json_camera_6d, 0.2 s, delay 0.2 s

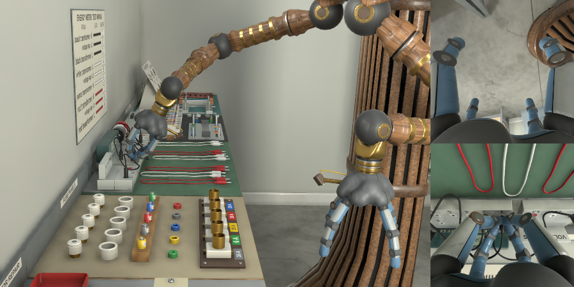R -294 40 1824, -51 84 20, -58 -16 -80, 7, tips 0 -10 175, 10 0 175, 2 16 178, -16 -2 177. L 349 236 1212, -3 97 26, -47 -24 85, 195, tips 0 110 179, 110 0 179, 0 -110 179, -110 0 179. Base. Camera 576, 3 -97 -25
{"right": {"position": [-0.294, 0.040, 1.824], "rotation": [0.635, 0.522, -0.570, -0.584, -0.159, -0.796], "gripper": 0.007, "thumb": [0.000, -0.010, 0.175], "index": [0.010, 0.000, 0.175], "middle": [0.002, 0.016, 0.178], "ring": [-0.016, -0.002, 0.177]}, "left": {"position": [0.349, 0.236, 1.212], "rotation": [-0.880, 0.095, -0.465, -0.473, -0.239, 0.848], "gripper": 0.195, "thumb": [0.000, 0.110, 0.179], "index": [0.110, 0.000, 0.179], "middle": [0.000, -0.110, 0.179], "ring": [-0.110, 0.000, 0.179]}, "base": [0.000, 0.000, 0.000]}

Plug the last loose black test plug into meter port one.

{"right": {"position": [-0.296, 0.049, 1.826], "rotation": [0.637, 0.518, -0.571, -0.586, -0.155, -0.795], "gripper": 0.000, "thumb": [0.000, -0.002, 0.169], "index": [-0.005, 0.000, 0.164], "middle": [0.000, -0.006, 0.164], "ring": [0.006, 0.000, 0.163]}, "left": {"position": [0.349, 0.236, 1.212], "rotation": [-0.880, 0.096, -0.465, -0.474, -0.238, 0.848], "gripper": 0.195, "thumb": [0.000, 0.110, 0.179], "index": [0.110, 0.000, 0.179], "middle": [0.000, -0.110, 0.179], "ring": [-0.110, 0.000, 0.179]}, "base": [0.000, 0.000, 0.000]}
